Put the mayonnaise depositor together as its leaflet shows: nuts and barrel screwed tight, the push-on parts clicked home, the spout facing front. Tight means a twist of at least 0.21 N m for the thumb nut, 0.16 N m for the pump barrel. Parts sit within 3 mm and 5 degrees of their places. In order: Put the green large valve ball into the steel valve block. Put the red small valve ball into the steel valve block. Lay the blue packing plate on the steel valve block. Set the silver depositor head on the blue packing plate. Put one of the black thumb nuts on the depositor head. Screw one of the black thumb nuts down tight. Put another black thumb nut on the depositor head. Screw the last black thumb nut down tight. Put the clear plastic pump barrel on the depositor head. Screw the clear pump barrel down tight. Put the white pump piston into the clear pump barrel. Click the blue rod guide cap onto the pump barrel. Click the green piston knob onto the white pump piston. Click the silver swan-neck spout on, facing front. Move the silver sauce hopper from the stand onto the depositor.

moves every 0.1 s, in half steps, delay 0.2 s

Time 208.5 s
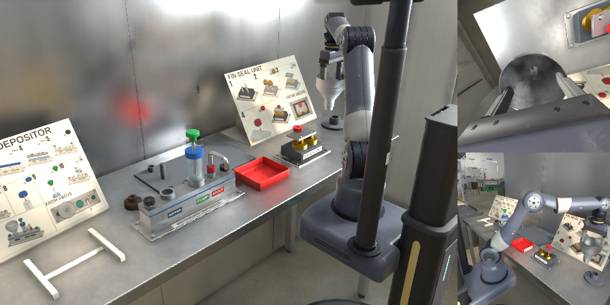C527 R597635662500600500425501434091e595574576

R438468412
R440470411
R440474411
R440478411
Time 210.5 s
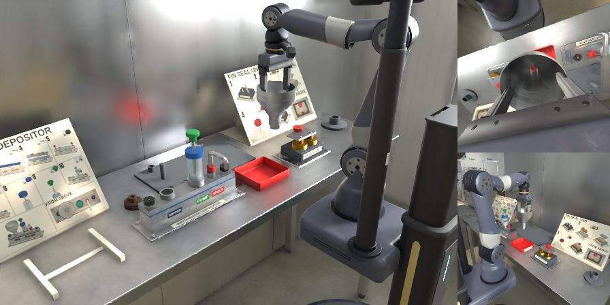C527 R531615566501600500425501434091e603561525

R431482415
R429482417
R428484419
R426484418
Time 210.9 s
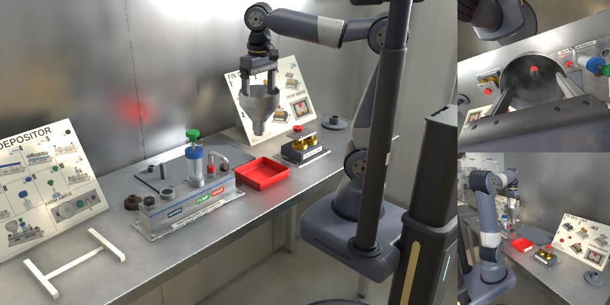C527 R517611548501600500425501434091e596561529

R424482422
R420482427
R416484431
R415486434
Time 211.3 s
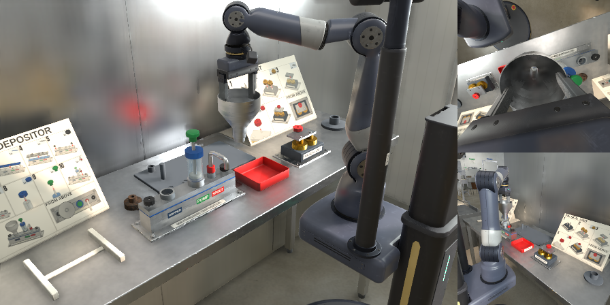C527 R500607531501600500425501434091e580562529

R412490442500500502500
R410498450
R410514462
R410532472
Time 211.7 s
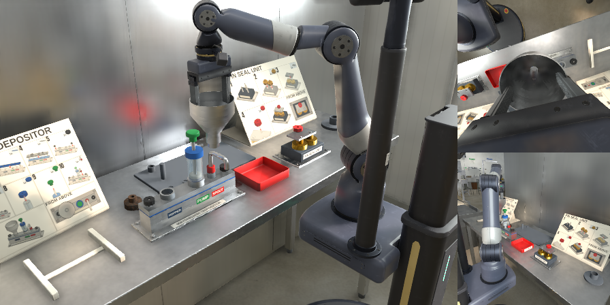C527 R481605517501600500425501434091e559569525

R418554484
R428568492
R445578501
R458580504
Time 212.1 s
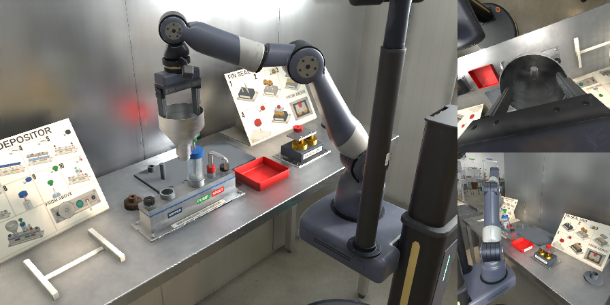C527 R462614512501600500425501434091e540580522

R475560505
R487536504
R497516504
R502504500
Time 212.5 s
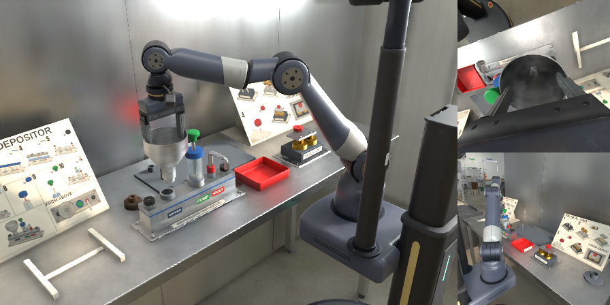C527 R453629512500600500425500434091e535584522

hold
hold
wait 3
R498508498506500499500
R495520493513500498500
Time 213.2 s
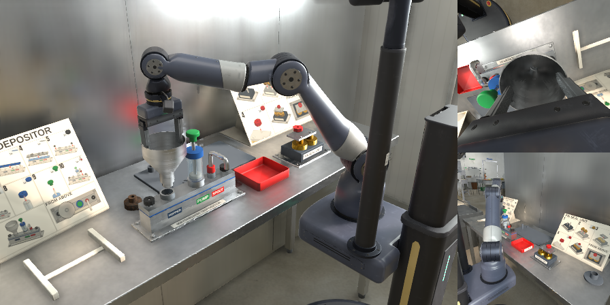C527 R453631512500600500425500434091e535584522

R497522485516500499500
R501514484518500501500
R503510482518500501500
R505506483516500503500
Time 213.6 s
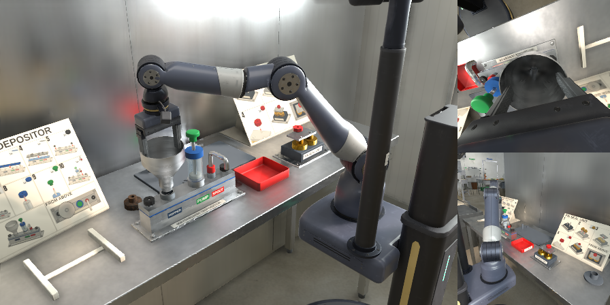C527 R452636510501599511425508435091e534586517

R505504487508500502500
R503502493
R501502506490500498500
R500500518478500498500
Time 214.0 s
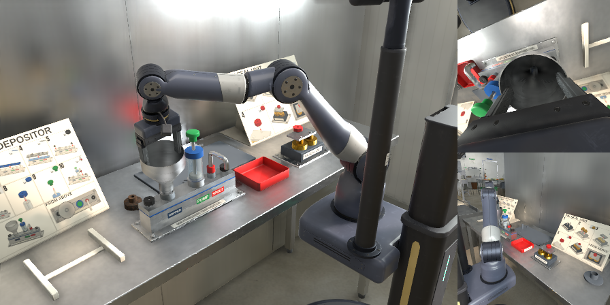C527 R452637507500598518425512436091e534587514

R501500529472500499500
R501498529474500499500
R500496518485500501500
R502498509496500501500
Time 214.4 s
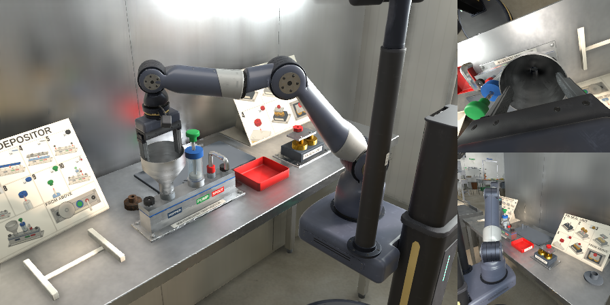C527 R452638512502600501425502434091e534585521

hold
R502496500
R502496500
R502500500
R502504500
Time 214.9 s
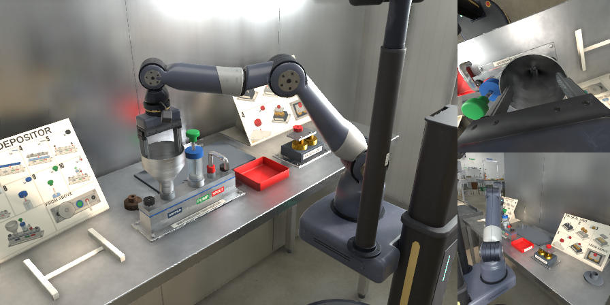C527 R452638513501600499425500434091e534585522

R502508500
R502512502
R502514502
R502518502
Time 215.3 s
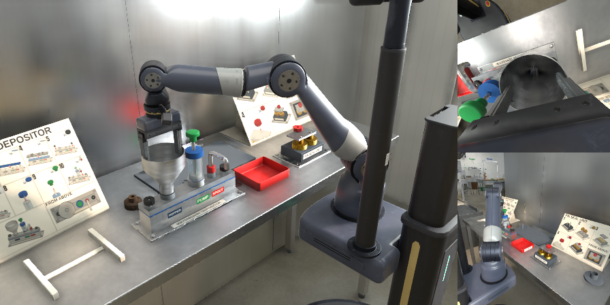C527 R452640513501600499425500434091e534585522

R502526502
R502532500
R502534502
R502536502
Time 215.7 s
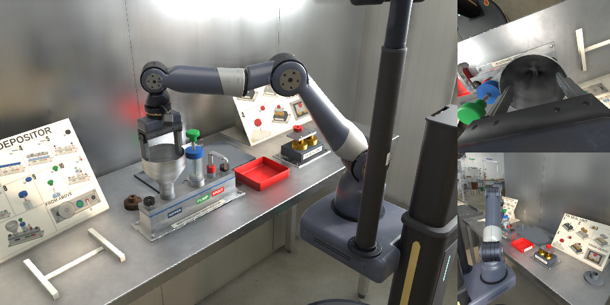C527 R452640513500600499425499434091e535584522

hold
R502532502499500496500
hold
hold
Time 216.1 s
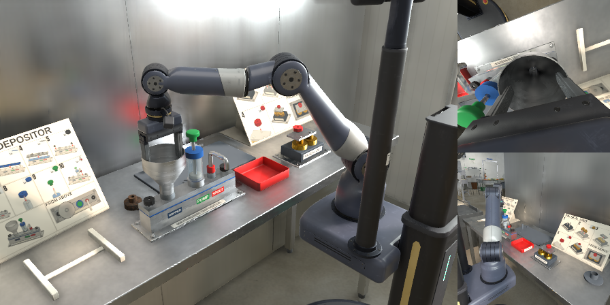C527 R452642513500600499425499434091e535584522

R502524502
R502520502
R502512502500500498500
R502504502
R502500500500500500500
R502494500
R502492500
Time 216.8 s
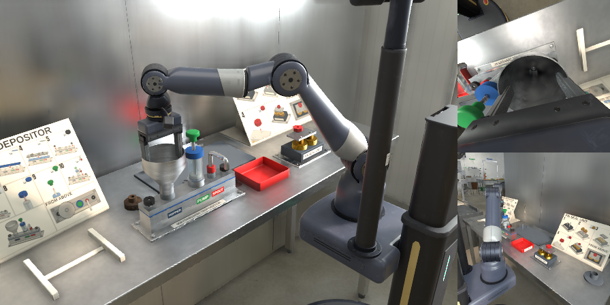C527 R452642513500600499425499434091e535584522

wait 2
R502492500500500500490
R502492500500500500490
R502492500500500500490
R504498501500500500495
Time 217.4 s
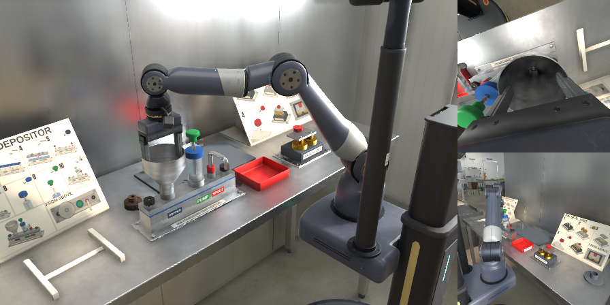C527 R452641513500600499425499434086e535584522

hold
hold
hold
hold
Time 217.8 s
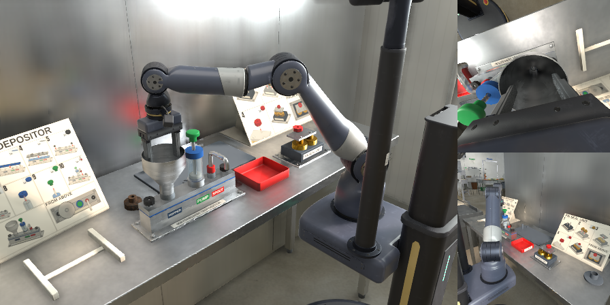C527 R452641513500600499425499434076e535584522

hold
R502500502
R504500503
hold
R504498503
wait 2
R502486500
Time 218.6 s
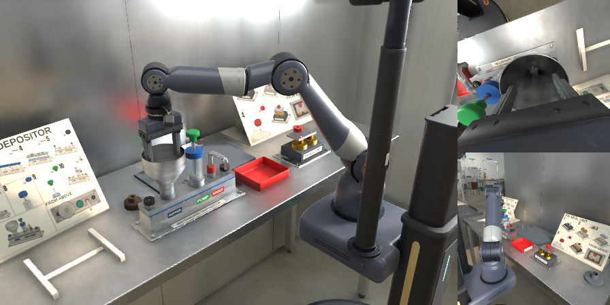C527 R452641513500600499425499434076e536584522

R504472499
R509452494
R517438485
R530434469
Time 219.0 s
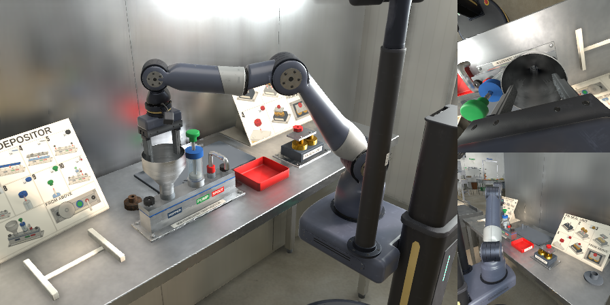C527 R452637513500600499425499434076e536584522

R544442454
R554450443
R556458442
R543470455
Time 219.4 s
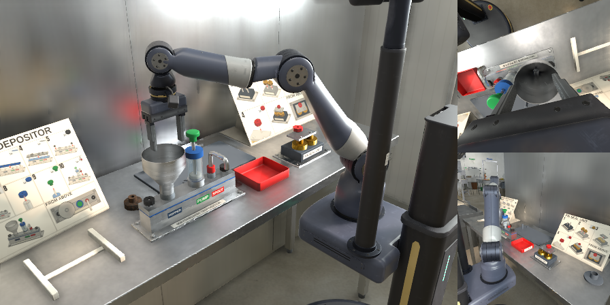C527 R459624505500600499425499434076e542579519

R528482473
R514492489
hold
R502498500
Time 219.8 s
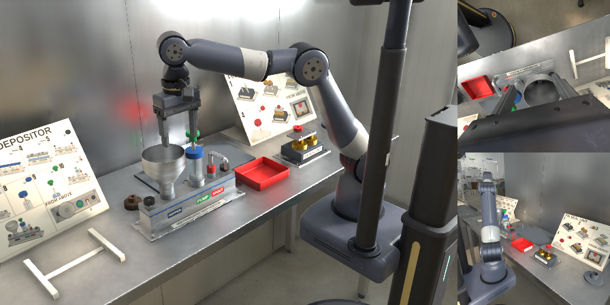C527 R467618496500600499425499434076e547576516

R502498500
hold
hold
hold
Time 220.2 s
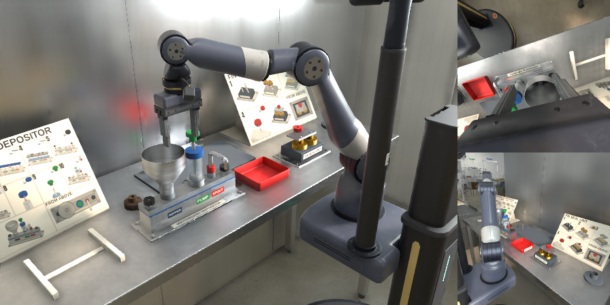C527 R467618496500600499425499434076e547576516

hold
hold
hold
hold
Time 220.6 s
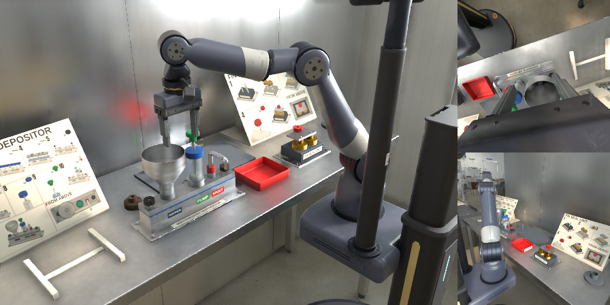C527 R467618496500600499425499434076e547576516

done
